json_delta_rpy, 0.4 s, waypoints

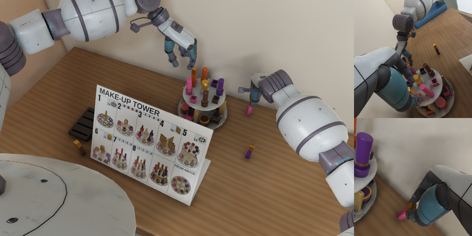R 898 -146 92, 5 3 -100, 97 24 6, 2, tips 21 40 153, 24 70 155, 9 54 89. L 815 125 254, 1 -8 -100, -8 99 -8, 18, tips 21 -31 153, 23 -84 155, 9 -55 88. Base. Camera 134 -163 923, 54 25 -80, 40 -91 -1

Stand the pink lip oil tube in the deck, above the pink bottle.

{"right": {"position": {"x": -10.6, "y": 7.7, "z": 75.5}, "rotation": {"roll": -0.1, "pitch": -0.1, "yaw": 0.0}, "grip": 0.00, "thumb": {"thumb_x": 1.4, "thumb_y": 14.5, "thumb_z": -3.9}, "index": {"index_x": 2.1, "index_y": -14.9, "index_z": -4.9}, "middle": {"middle_x": -0.1, "middle_y": 0.4, "middle_z": -5.7}}, "left": {"position": {"x": -83.9, "y": 61.5, "z": 23.9}, "rotation": {"roll": 0.3, "pitch": 0.6, "yaw": 1.5}, "grip": 0.16, "thumb": {"thumb_x": 0.1, "thumb_y": 1.2, "thumb_z": 0.0}, "index": {"index_x": -0.1, "index_y": -1.3, "index_z": 0.0}, "middle": {"middle_x": -0.5, "middle_y": 0.1, "middle_z": 4.3}}, "base": {"forward": 0.1, "left": -0.3, "turn_left": 0.0}}
